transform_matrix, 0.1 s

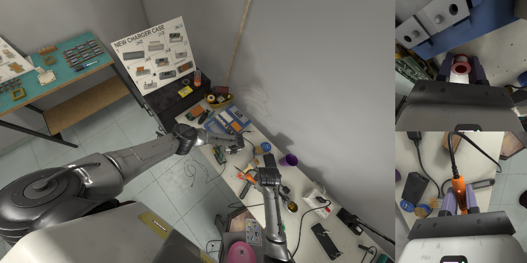R 380 -256 133, -6 -34 -94, -98 17 0, 20. L 505 -35 14, 0 0 -100, 56 -83 0, 35. Base. Head 32 68. Camera 208 30 867, 32 20 -93, 53 -85 0
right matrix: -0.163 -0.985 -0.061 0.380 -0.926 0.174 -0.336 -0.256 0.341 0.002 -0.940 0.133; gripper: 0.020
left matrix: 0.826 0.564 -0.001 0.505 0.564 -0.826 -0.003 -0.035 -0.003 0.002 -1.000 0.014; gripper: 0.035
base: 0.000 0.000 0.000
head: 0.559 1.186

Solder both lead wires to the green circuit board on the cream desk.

right matrix: -0.162 -0.985 -0.063 0.380 -0.926 0.174 -0.335 -0.256 0.341 0.004 -0.940 0.133; gripper: 0.000
left matrix: 0.826 0.564 0.000 0.505 0.564 -0.826 -0.002 -0.035 -0.001 0.002 -1.000 0.021; gripper: 0.000
head: 0.556 1.185
